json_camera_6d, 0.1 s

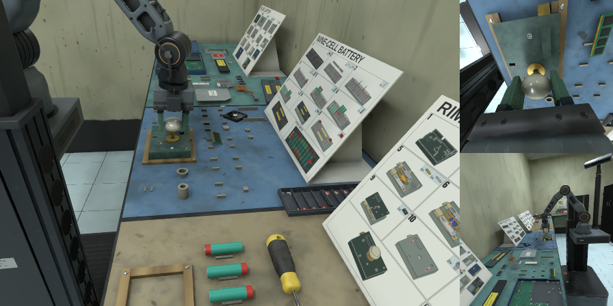R -146 -75 793, -11 83 55, 98 -1 22, 47. Base. Camera 1225, 4 -86 -51
{"arm": {"position": [-0.146, -0.075, 0.793], "rotation": [-0.189, -0.556, 0.809, 0.976, -0.012, 0.219], "gripper": 0.047}, "base": [0.000, 0.000, 0.000]}

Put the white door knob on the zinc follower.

{"arm": {"position": [-0.147, -0.077, 0.794], "rotation": [-0.192, -0.530, 0.826, 0.979, -0.048, 0.196], "gripper": 0.037}, "base": [0.000, 0.000, -0.001]}
